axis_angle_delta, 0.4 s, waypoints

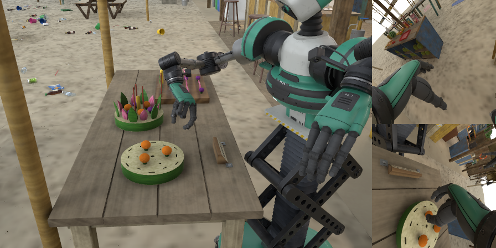R 410 -161 110, 33 11 -94, -45 89 -5, 44, tips 15 18 125, 24 76 125, 7 76 126, -10 41 65, -21 39 59. L 349 400 281, -1 0 -100, -94 -34 0, 96, tips 15 12 123, 21 -106 124, 4 -106 125, -13 -107 122, -28 -104 102. Base. Camera 788 764 612, -35 -82 -45, -92 39 0

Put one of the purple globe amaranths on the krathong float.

right position: 0.0 0.1 0.0; gripper: 4.3; thumb: 0.0 0.0 0.0; index: 0.0 -0.1 0.0; middle: 0.0 0.0 0.0; ring: 0.0 0.0 0.0; little: 0.0 0.0 0.0
left position: 0.0 0.0 0.0
base: 0.0 -1.0 -1.0
